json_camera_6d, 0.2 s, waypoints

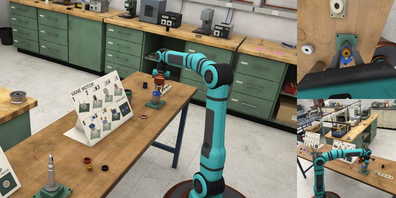R 72 -76 2014, -11 89 44, 98 16 -8, 35. Camera 924, 11 -89 -44
{"arm": {"position": [0.072, -0.076, 2.014], "rotation": [0.146, -0.425, 0.893, 0.983, 0.164, -0.083], "gripper": 0.035}}

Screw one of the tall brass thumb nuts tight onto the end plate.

{"arm": {"position": [0.072, -0.076, 2.014], "rotation": [-0.190, -0.453, 0.871, 0.975, 0.013, 0.220], "gripper": 0.000}}
